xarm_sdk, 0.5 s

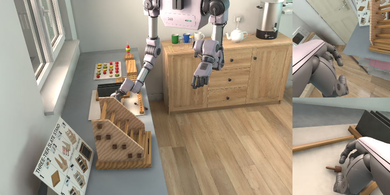R 328 -406 19, 28 0 -96, -19 -98 -6, 11, tips 16 28 108, 22 64 110, 5 43 74, -11 40 66, -27 38 59. L 401 276 377, 7 2 -100, -100 0 -7, 11, tips 15 -28 108, 22 -65 109, 5 -44 74, -11 -40 66, -27 -38 59. Base. Camera 1611 793 1083, -71 -50 -50, -55 83 -6
right.set_servo_cartesian([327.5, -406.3, 18.9, -176.6, -15.6, -12.0])
right.set_gripper_position(95)
right.move_thumb(15.6, 28.1, 108.4)
right.move_index(22.5, 64.5, 109.7)
right.move_middle(5.0, 43.3, 74.0)
right.move_ring(-11.3, 40.0, 66.0)
right.move_little(-27.1, 37.9, 59.4)
left.set_servo_cartesian([400.8, 276.1, 377.3, -175.9, 1.4, -90.1])
left.set_gripper_position(95)
left.move_thumb(15.3, -28.3, 108.5)
left.move_index(22.5, -64.5, 109.1)
left.move_middle(5.0, -43.6, 73.8)
left.move_ring(-11.3, -39.8, 66.0)
left.move_little(-27.1, -37.7, 59.2)
base.move(0.0, 0.0, 0.0)

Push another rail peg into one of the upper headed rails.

right.set_servo_cartesian([330.3, -407.3, 8.7, -176.5, -15.6, -12.0])
right.set_gripper_position(88)
right.move_thumb(15.7, 30.0, 108.4)
right.move_index(22.4, 62.5, 109.7)
right.move_middle(5.0, 43.1, 73.9)
right.move_ring(-11.5, 40.0, 66.1)
right.move_little(-27.4, 37.8, 59.5)
left.set_servo_cartesian([403.6, 271.8, 374.2, -175.4, 0.7, -90.9])
left.set_gripper_position(92)
left.move_thumb(15.3, -28.4, 108.5)
left.move_index(22.0, -63.9, 109.1)
left.move_middle(5.0, -43.6, 73.7)
left.move_ring(-11.5, -39.7, 65.3)
left.move_little(-27.3, -37.3, 58.5)
